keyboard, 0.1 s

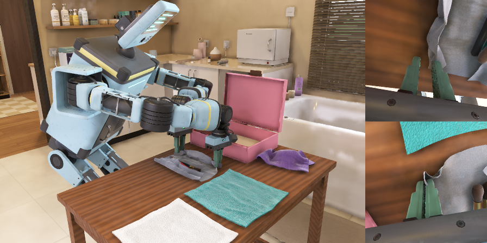R 125 548 1117, -6 100 -5, -72 -8 -69, 2. L -29 544 1263, -6 100 -5, -72 -8 -69, 20. Base. Camera 1287, -1 31 95, 100 3 0

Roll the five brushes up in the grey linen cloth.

R> z10 L> z3
